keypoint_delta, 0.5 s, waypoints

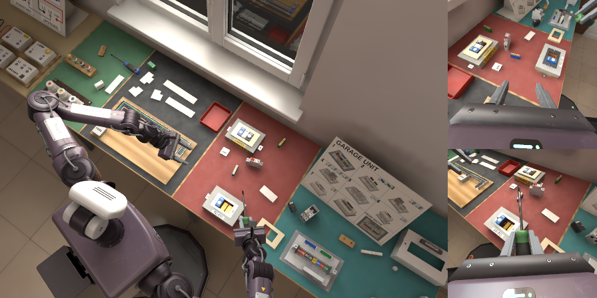R 92 1341 252, -7 71 70, 99 0 11, 26. L -145 1339 522, 68 71 -17, -24 0 -97, 58. Base. Camera 1508, 0 92 38, 100 -1 0

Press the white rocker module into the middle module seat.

R499499500526501503474501497 L499500500500500500500500500 B472639499
